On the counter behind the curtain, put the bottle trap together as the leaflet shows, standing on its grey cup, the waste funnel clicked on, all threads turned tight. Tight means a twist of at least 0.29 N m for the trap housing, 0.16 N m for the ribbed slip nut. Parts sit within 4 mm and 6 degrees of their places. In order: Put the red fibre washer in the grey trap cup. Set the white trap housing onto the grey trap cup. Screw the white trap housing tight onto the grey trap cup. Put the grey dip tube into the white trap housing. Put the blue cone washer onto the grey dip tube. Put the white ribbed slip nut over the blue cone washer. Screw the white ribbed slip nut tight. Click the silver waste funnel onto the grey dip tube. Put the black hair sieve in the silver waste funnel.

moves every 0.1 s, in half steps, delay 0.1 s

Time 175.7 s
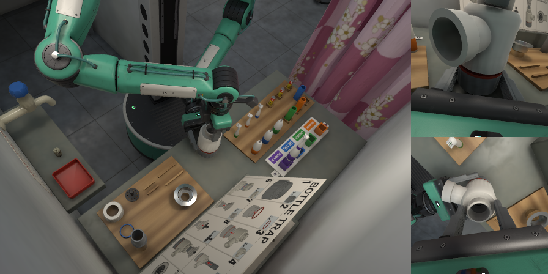C559 R532692366500600501545500411052e440628368 L533717364532509406405501468071e557680492

R499498502499390502500
R501496503499390502500
R501498503502390501500
R499498502502394501500
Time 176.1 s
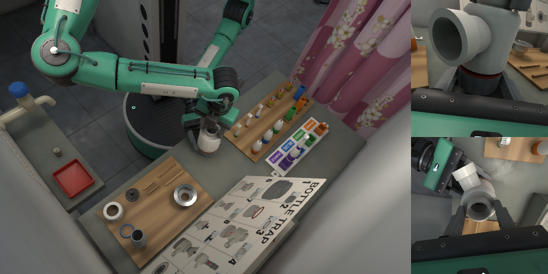C559 R532692366500600500596500472052e441623366 L533717364532509406405500468071e557680492

R499498502500414500500
R500498504500436500500e505482491
R500498504500464500500
hold
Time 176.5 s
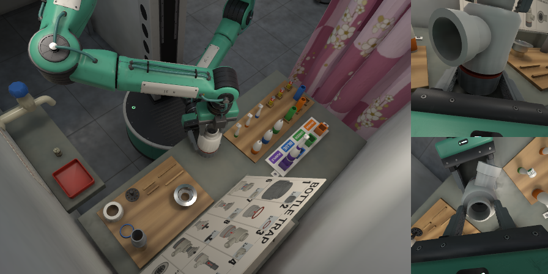C559 R532692366500600500596500528052e441620364 L533717364532509406405501468071e557681493

hold
R501496503500524500482
R501498503500550500500
R501500503498578499500
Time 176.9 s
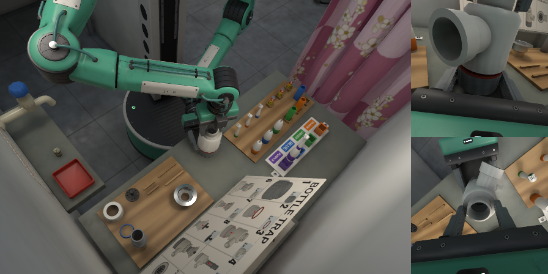C559 R532692366500600501598500519041e441621364 L533717364532509406405500468071e557681493

R501500503498598499500
R501500503498608499500
R501500503498610499500
R501500503498610499504e498522510
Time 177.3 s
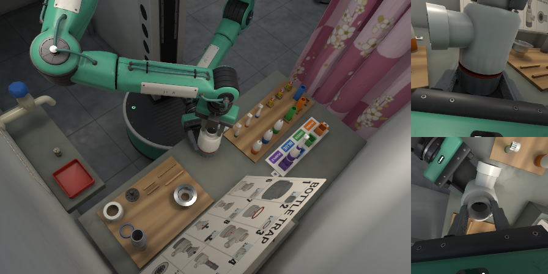C559 R532692366500600500586500450041e440626367 L533717364532509406405500468071e557680492

R501500503499610497500
R503500503499610497500
R503500503496610499500
R503500503496610499500
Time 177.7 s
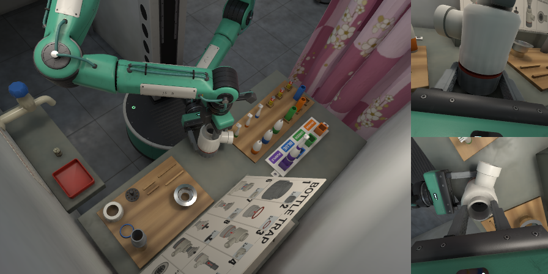C559 R532692366500600501523501403041e440631369 L533717364532509406405500468071e557681492

R502500501497610497500e499524515
R502500501498608499500
R502500501498610499500
R501500503496610499500
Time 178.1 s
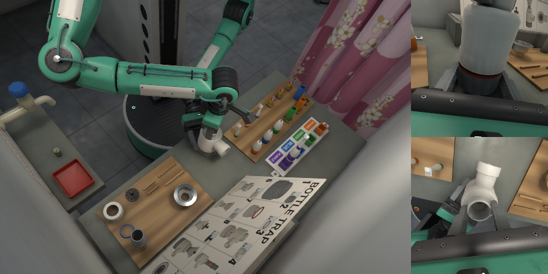C559 R532692366500600501445501417041e440637373 L533717364532509406405500468071e557680492

R501500503496610499500
R501500503498608499500e506530519
R501500503498610499500
R501500503498610499500
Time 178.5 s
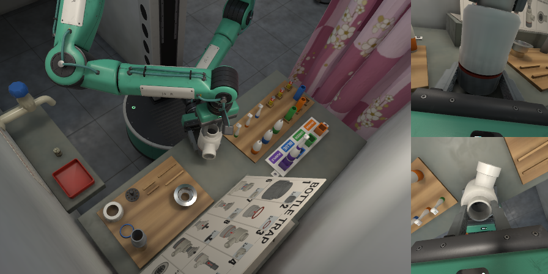C559 R532692366500600500402500483041e440644377 L533717364532509406405500468071e557680492

R501500503498610499500
R501500503498610499500e512532526
R501500503498610499500
R501500503498610499500
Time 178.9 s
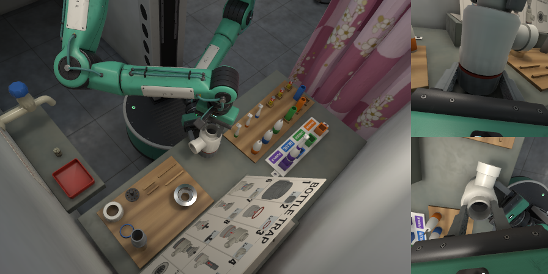C559 R532693366500600500420500560041e442652383 L533717364532509406405500468071e557680492

R501500503498606499500
R501500503498586499500e514528525
R501500503498558499511
R501500503500512500500
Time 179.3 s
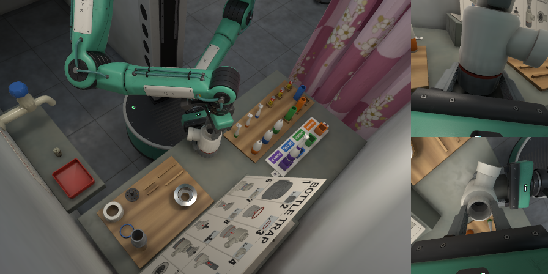C559 R532693366500600500477500597041e445658389 L533717364532508406405500468071e557681492

R501498503500464500500
R501496503498426499500
R501498503500402500500
R501498503502392501500e488458464
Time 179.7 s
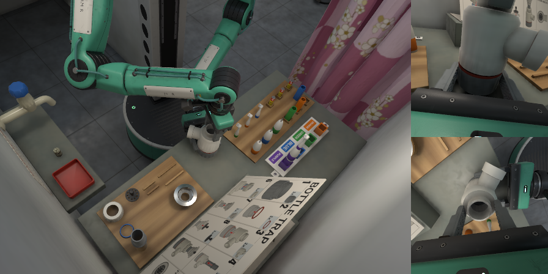C559 R532693366500600500447500585052e443654385 L533717364532509406405501468071e557681493

R499498502502390501500
R499498502500390500500
R501498503500390500500
R501496503502390501500
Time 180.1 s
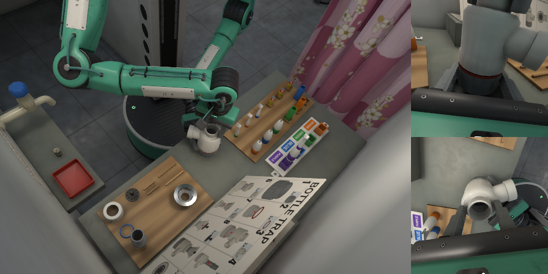C559 R532693366500600499402500520052e441646379 L533717364532509406405501468071e557680492

R501498503502390501500
R499498502502390501500e496464475
R499498502502392501500
R501496503500390500500
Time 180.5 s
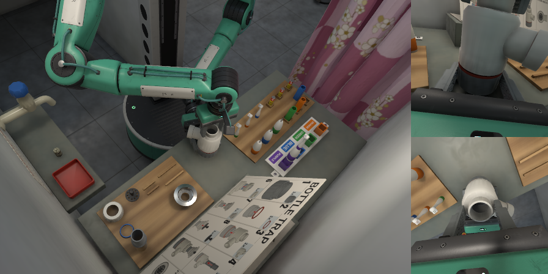C559 R532693366500600500418500442052e440638374 L533717364532509406405501468071e557680492

R501498503499390502500
R499498502499390502500
R499498502502392501500
R501496503502390501500
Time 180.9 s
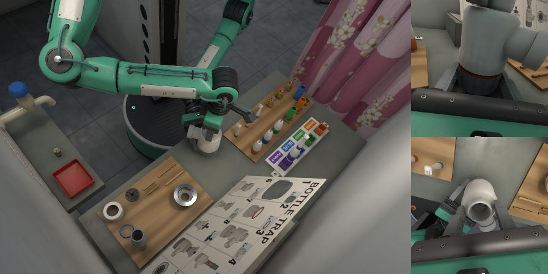C559 R532693366500600500486500401052e440633370 L533717364532509406405501468071e557680492

R501498503502390501500e504468482
R501498503500390500500
R499498502499390502500
R499498502499390502500
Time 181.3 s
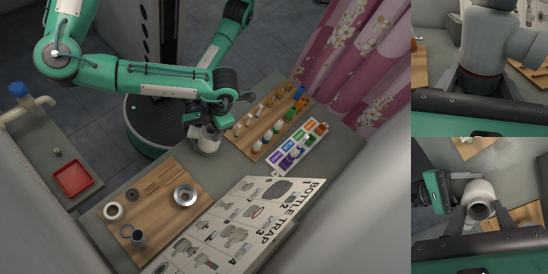C559 R532693366500600500562500422052e440626367 L533717364532509406405501468071e557680492

R501498503502392501500
R501496503502392501500
R501498503500394500500
R501498503500412500500
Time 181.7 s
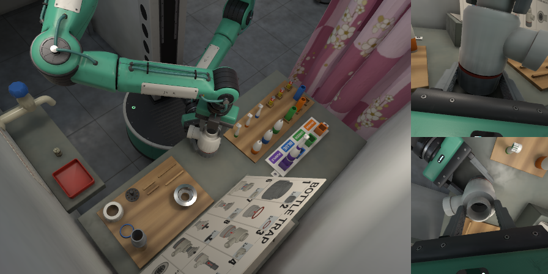C559 R532693366500600501600500491052e441622365 L533717364532509406405501468071e557680493

R499498504499438502500
R501496503500466500500
hold
hold
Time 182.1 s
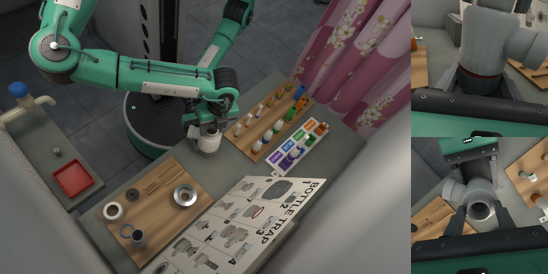C559 R532693366500600500595500530052e441620364 L533717364532509406405501468071e557680493

hold
R499498502500522500482
R499498502500546500500e502504501
R500500504500572500500
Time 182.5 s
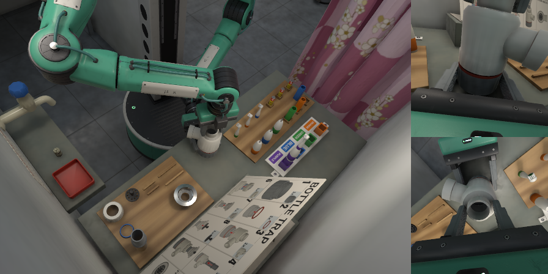C559 R532693366500600501598500520040e441621364 L533717364532509406405501468071e557681493

R500500504498592499500
R502500505498600499500
R503500503498604499500
R503500503498604499500
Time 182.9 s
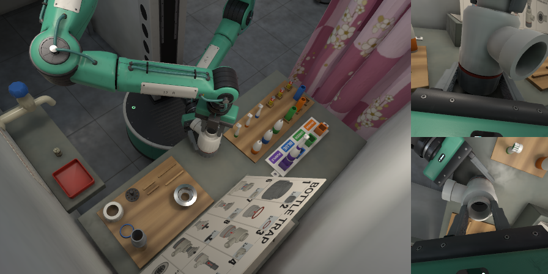C559 R532693366500600500589500455040e440625366 L533717364532508406405500468071e557681493

R501500503499604497500e498520510
R501500503499602497500
R501500503499602497500
R504500501496602499500
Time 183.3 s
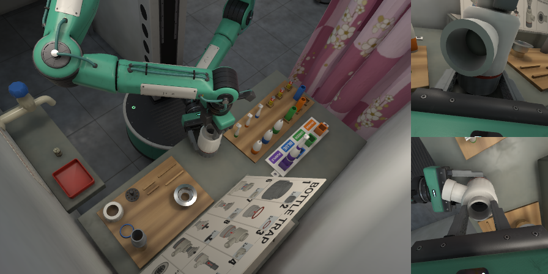C559 R532693366500600501532501405040e440630369 L533717364532508406405500468071e557681493

R504500501496602499500
R504500501496604499500
R502500501496604499500e501524515
R502500501498602499500
